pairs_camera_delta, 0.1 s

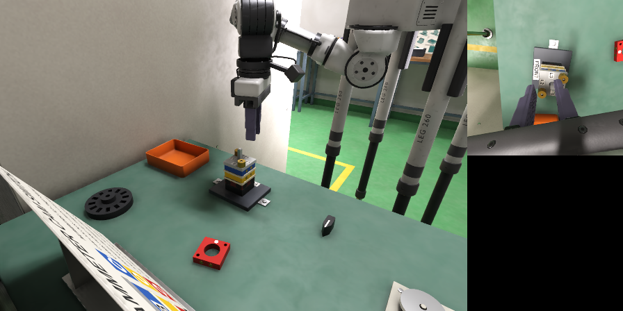R 43 -53 576, 2 88 48, -33 45 -83, 27. Base. Camera 390, -1 -88 -47

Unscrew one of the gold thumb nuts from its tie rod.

position x=-22 y=-7 z=+19 rotation rx=+0.5 ry=+24.0 rz=+12.8 | base forward=+0 left=+0 turn_left=+0.0
